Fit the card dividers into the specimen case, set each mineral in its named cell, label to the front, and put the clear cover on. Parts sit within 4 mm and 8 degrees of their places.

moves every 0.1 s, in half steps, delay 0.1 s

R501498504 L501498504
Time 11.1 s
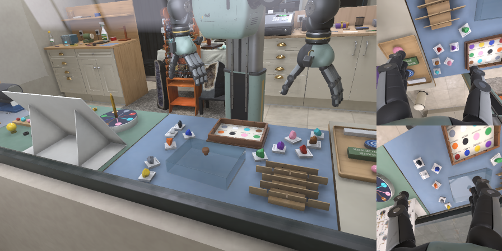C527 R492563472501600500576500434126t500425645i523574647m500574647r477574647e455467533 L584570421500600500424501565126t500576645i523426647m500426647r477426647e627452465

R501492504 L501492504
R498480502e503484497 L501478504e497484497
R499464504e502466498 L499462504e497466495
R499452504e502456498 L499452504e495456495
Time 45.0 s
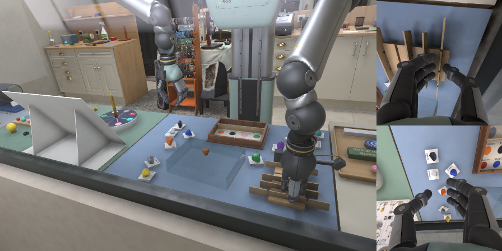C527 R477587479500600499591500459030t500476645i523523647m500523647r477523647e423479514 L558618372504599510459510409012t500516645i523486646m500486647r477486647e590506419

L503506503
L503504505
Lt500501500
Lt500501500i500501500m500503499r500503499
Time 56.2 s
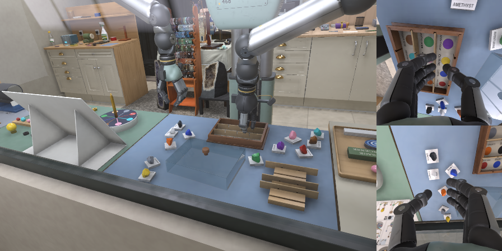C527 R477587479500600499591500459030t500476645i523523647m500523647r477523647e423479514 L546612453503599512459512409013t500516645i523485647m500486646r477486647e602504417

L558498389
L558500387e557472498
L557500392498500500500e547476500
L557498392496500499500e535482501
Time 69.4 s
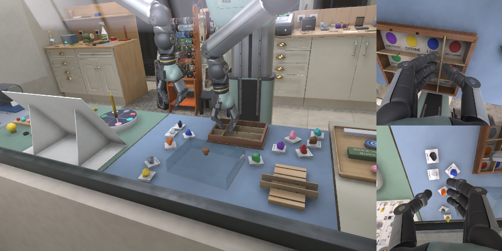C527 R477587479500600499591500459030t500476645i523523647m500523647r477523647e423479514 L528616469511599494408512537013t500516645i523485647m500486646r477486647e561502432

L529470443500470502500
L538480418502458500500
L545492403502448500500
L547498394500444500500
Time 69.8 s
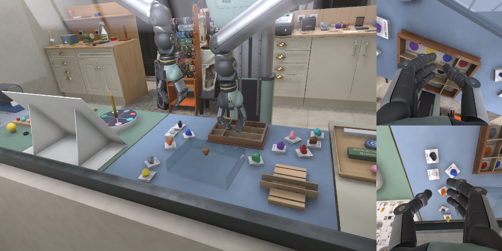C527 R477587479500600499591500459030t500476645i523523647m500523647r477523647e423479514 L534611455511599497401511511013t500516645i523485647m500486646r477486647e573497424

L549500393500442500500e586486470
L548500392500442500500
L548498392500442500500
L550498391500442500500
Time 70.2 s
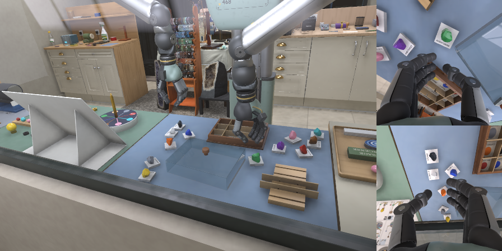C527 R477587479500600499591500459030t500476645i523523647m500523647r477523647e423479514 L545611431511599503406511468013t500516645i523485647m500486646r477486647e592495417

L551500393500444500500
L552500389500442500500
L550500389500442500500
L546498398498446500500
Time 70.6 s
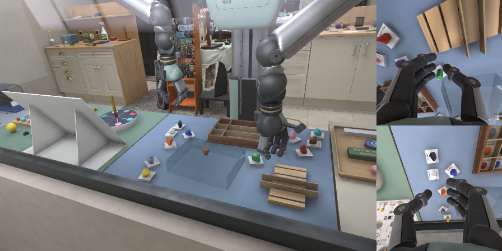C527 R477587479500600499591500459030t500476645i523523647m500523647r477523647e423479514 L556611407508599508429511430013t500516645i523485647m500486646r477486647e607495415

L540498412498452500500
L533500434498464500500
L521500457498476500500
L511498477500486500500
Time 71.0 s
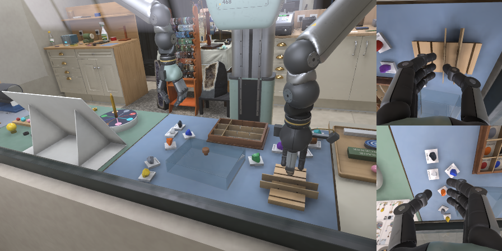C527 R477587479500600499591500459030t500476645i523523647m500523647r477523647e423479514 L564611389505599509455510411013t500516645i523485647m500486646r477486647e612497415

L504496491
hold
L500498502
hold
hold
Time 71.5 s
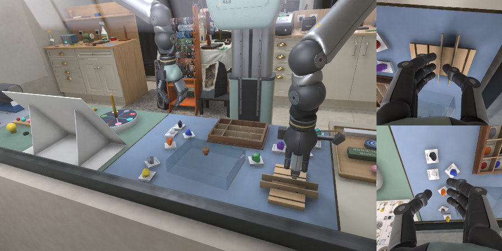C527 R477587479500600499591500459030t500476645i523523647m500523647r477523647e423479514 L565611387505599509459511409013t500516645i523485647m500486646r477486647e612497415

hold
L501498504
hold
hold
L500498502
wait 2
L501502504
L501508504
L502514502
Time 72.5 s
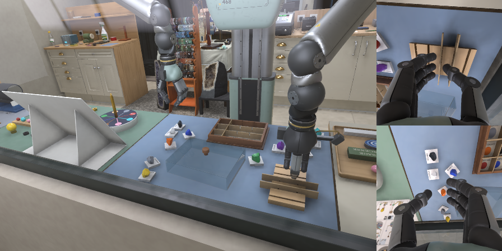C527 R477587479500600499591500459030t500476645i523523647m500523647r477523647e423479514 L565612387505599509459511410013t500516645i523485647m500486646r477486647e612497415

L502518502
L501524504
L501526504
L500522502
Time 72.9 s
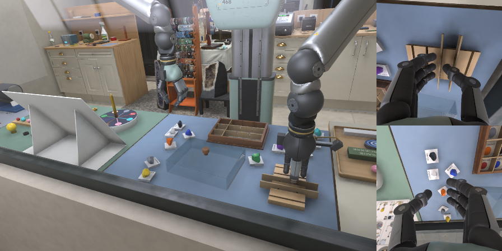C527 R477587479500600499591500459030t500476645i523523647m500523647r477523647e423479514 L565617387505599510459511410013t500516645i523485647m500486646r477486647e611500416

L501518504
L501512504
L500506502
Lt500501501
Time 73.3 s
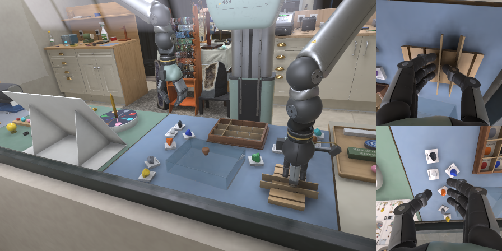C527 R477587479500600499591500459030t500476645i523523647m500523647r477523647e423479514 L565620387505599509459510409012t500515644i523485647m500486646r477486647e609503416

hold
Li500503500m500501500r500502500
Lt500498501i500506500m500505500r500505500
Lt500498501r500505500
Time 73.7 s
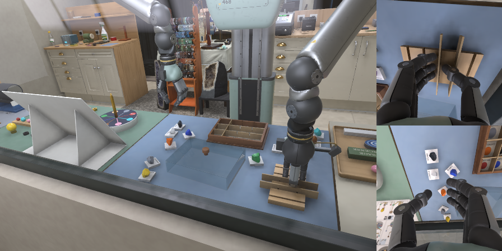C527 R477587479500600499591500459030t500476645i523523647m500523647r477523647e423479514 L565620387505600509459510409010t500514644i523487647m500486646r477486647e609503416

Lt500497501i500506500m500505500r500505500
Lt500497501i500506500m500505500r500506500
Lt500497501m500505500r500506500
Lt500496501i500501499m500505500
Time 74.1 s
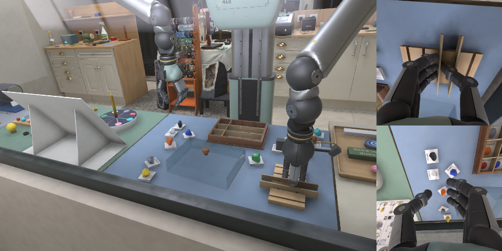C527 R477587479500600499591500459030t500476645i523523647m500523647r477523647e423479514 L565620387505600509459510409002t500512644i523492648m500492647r477492647e609503416

Lt500499500i500503499m500501500r500502499
Lt500494497i500506497m500503498r500504497
Lt500489494i500509496m500506496r500507496
Lt500485493i500511496m500508496r500509496
L503498503t500486493i500510496
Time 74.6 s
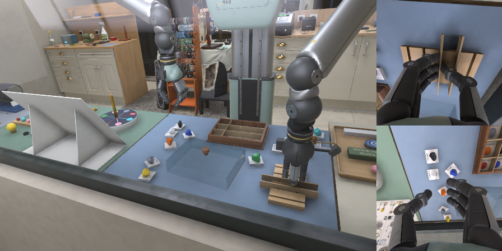C527 R477587479500600499591500459030t500476645i523523647m500523647r477523647e423479514 L565620387505600509459510409000t500510644i523493647m500493646r477494647e609503416

L503488503
L502472502e502478498
L502460502t500487494
L500464502
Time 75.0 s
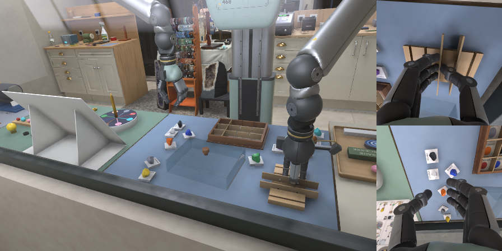C527 R477587479500600499591500459030t500476645i523523647m500523647r477523647e423479514 L565618387505599509459510410000t500509644i523494647m500494646r477494647e610501416

L501476504
hold
hold
hold
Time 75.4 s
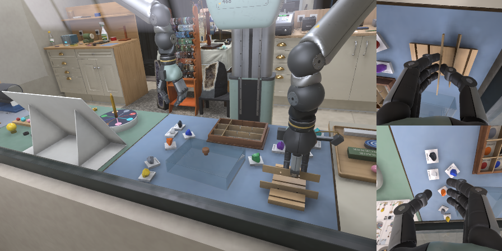C527 R477587479500600499591500459030t500476645i523523647m500523647r477523647e423479514 L565612387505599509459510410000t500509644i523494647m500494646r477494647e612497415

L500492502
L500484502
L498478509500504500500
L496476521500510500500
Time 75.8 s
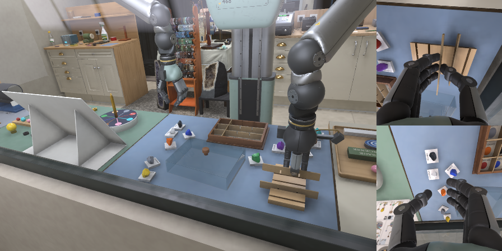C527 R477587479500600499591500459030t500476645i523523647m500523647r477523647e423479514 L565610387505599509458510410000t500509644i523494647m500494646r477494647e612496415

L490476541500520500500
L482480559500532500500
L475488577500544500500
L472496590500550500500
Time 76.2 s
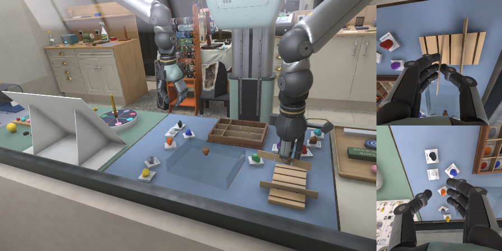C527 R477587479500600499591500459030t500476645i523523647m500523647r477523647e423479514 L562606397506599508442510419000t500509644i523494647m500494646r477494647e614492415

L471498594500552500500
L471498596500552500500
L471498596500552500500
L471498594500552500500e451496502
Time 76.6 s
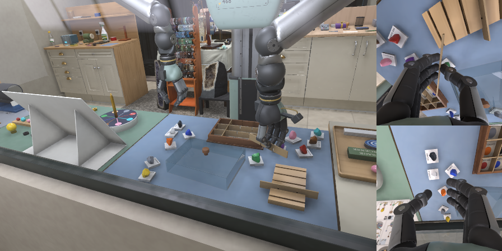C527 R477587479500600499591500459030t500476645i523523647m500523647r477523647e423479514 L555606418509599505415511448000t500509644i523494647m500494646r477494647e609491415

L471498594500552500500e442496504
L471498596500554500500e436500507
L473500594500552500500e437502509
L473500594500552500500
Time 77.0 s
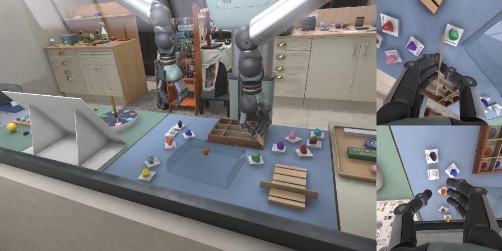C527 R477587479500600499591500459030t500476645i523523647m500523647r477523647e423479514 L548606438511599500402511486000t500509644i523494647m500494646r477494647e597491416

L473498596500552500500
L474498589500548500500
L477506583500544502500
L481514565500536502500
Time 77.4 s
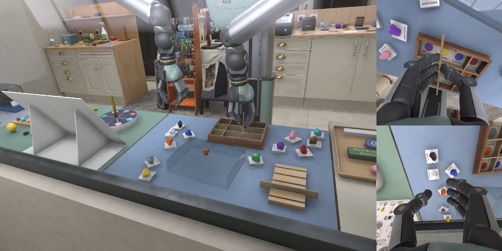C527 R477587479500600499591500459030t500476645i523523647m500523647r477523647e423479514 L541606457510599496403511524000t500509644i523494647m500494646r477494647e581492420

L489520545500526500500
L495524524500514500500
L500520510
L503514503
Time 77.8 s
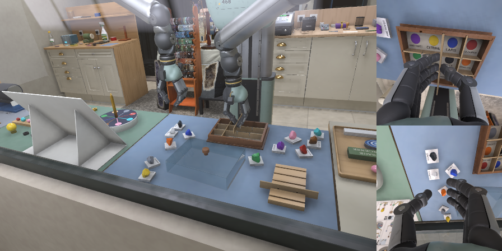C527 R477587479500600499591500459030t500476645i523523647m500523647r477523647e423479514 L539611466510599494409511540000t500509644i523494647m500494646r477494647e571497424

L502508502
hold
hold
L502502500503502495500
